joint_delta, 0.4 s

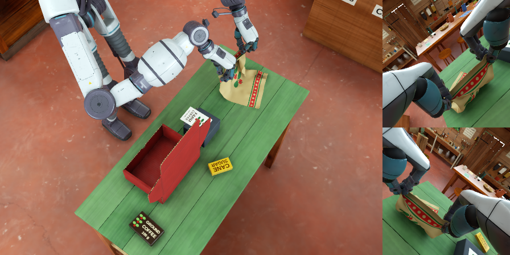R joints 70 27 -60 114 29 -90 54, 670 30 174, 1 0 -100, 98 20 1, 0, tips 21 51 154, 28 66 156, 5 62 155. L joints 109 58 -106 119 47 -56 65, 669 200 166, 0 1 -100, -98 20 0, 0, tips 19 -42 152, 29 -58 153, 5 -57 152. Torso joints 507. Base. Camera 1159 -896 1565, -28 40 -87, 81 58 0

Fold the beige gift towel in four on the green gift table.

R453519474553457497534500t504535484i501475489m501489494 L457525486555421491554500t506472489i500518491m501506497 B500500500
